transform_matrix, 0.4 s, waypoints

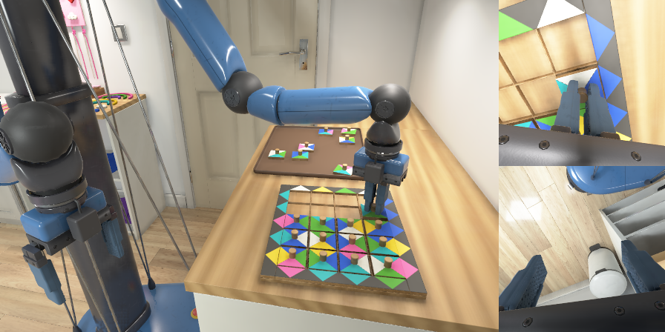R 258 -239 84, 0 0 -100, 0 100 0, 94. L 607 197 34, 0 0 -100, 99 -16 0, 12. Base. Camera 672 -436 430, -46 77 -44, 87 48 -5
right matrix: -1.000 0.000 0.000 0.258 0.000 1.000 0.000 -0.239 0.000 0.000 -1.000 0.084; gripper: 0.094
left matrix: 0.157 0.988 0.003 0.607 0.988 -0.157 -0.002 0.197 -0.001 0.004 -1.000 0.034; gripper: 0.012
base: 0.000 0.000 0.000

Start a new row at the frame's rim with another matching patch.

left matrix: 0.156 0.988 0.005 0.608 0.988 -0.156 -0.002 0.197 -0.001 0.005 -1.000 0.029; gripper: 0.006
